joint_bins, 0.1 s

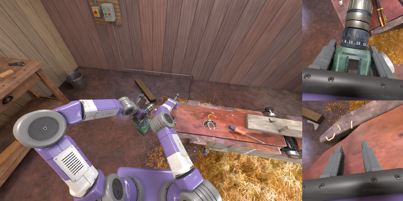R joints -30 92 -64 67 67 20 172, 686 -165 800, 53 -21 -82, -37 -93 0, 38. L joints 24 21 41 125 130 -26 12, 442 74 1025, 36 -30 -89, -64 -77 0, 65. Torso joints 242. Camera 47 4 1675, 62 3 -79, 5 -100 0

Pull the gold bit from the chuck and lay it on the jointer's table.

128 127 129 129 128 127 127 103 128 128 128 128 128 128 128 150 128
